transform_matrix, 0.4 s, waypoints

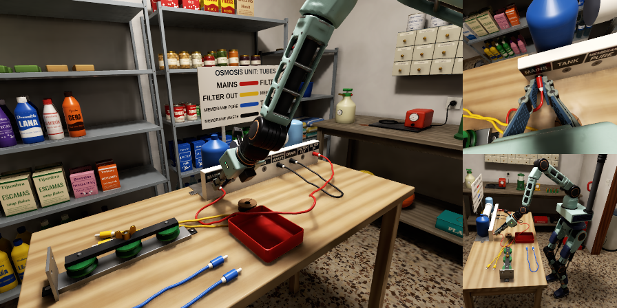R 676 30 64, 72 -15 -68, -21 -98 -1, 14. Camera 183 513 379, 64 -70 -30, -75 -66 -4
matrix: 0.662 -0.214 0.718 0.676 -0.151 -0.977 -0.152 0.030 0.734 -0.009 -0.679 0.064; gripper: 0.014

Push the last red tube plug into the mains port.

matrix: 0.650 -0.216 0.729 0.700 -0.148 -0.976 -0.157 0.020 0.745 -0.006 -0.667 0.070; gripper: 0.000
